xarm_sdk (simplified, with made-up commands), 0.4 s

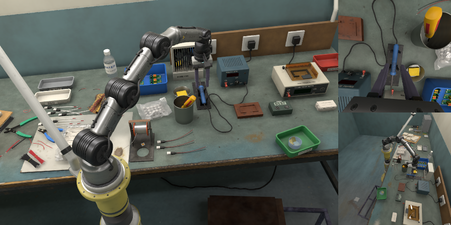R 598 41 96, -1 -2 -100, -71 71 0, 32. Camera -267 -601 942, 52 52 -68, 65 -75 -7
arm.set_servo_cartesian([598.4, 41.2, 96.1, -179.8, -1.3, -135.0])
arm.set_gripper_position(342)

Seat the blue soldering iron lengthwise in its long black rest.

arm.set_servo_cartesian([598.8, 41.5, 172.3, -180.1, -1.4, -135.0])
arm.set_gripper_position(847)
